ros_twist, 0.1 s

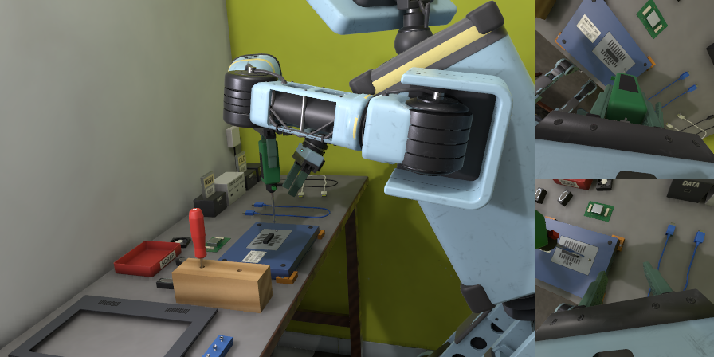R 470 -240 110, 48 30 -82, 52 -85 0, 63. L 476 -125 218, 0 1 -100, 59 -81 0, 42. Base. Camera 7 1003 520, 38 -89 -27, -93 -37 -9

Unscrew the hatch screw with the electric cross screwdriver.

right_twist: {linear: {x: 0.000, y: 0.000, z: 0.000}, angular: {x: 0.00, y: 0.00, z: 0.00}}
right_gripper: {position: 0.063}
left_twist: {linear: {x: 0.000, y: 0.000, z: 0.000}, angular: {x: 0.00, y: 0.00, z: 0.00}}
left_gripper: {position: 0.032}
cmd_vel: {linear: {x: 0.000, y: 0.000}, angular: {z: 0.00}}
